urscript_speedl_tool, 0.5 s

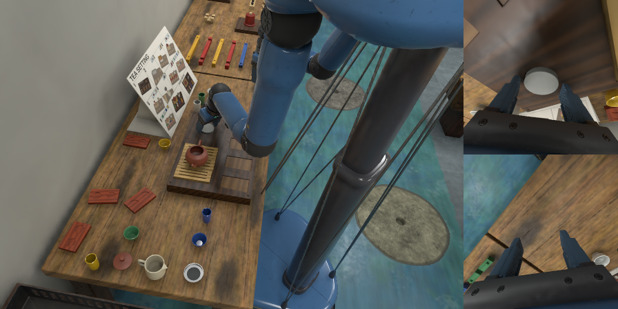R 194 868 1300, 0 100 -1, -70 0 -72, 64. L -31 925 1014, -20 94 27, -80 0 -60, 68. Base. Camera 985, 6 73 68, 100 -8 0

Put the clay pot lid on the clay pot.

speedl(in_tool([0.000, 0.000, 0.000, 0.00, 0.00, 0.00]), a=5) # right
rq_move(81) # right
speedl(in_tool([0.028, 0.111, -0.126, -0.02, 0.07, -0.06]), a=5) # left
rq_move(179) # left
set_base([0.000, 0.000, 0.000])
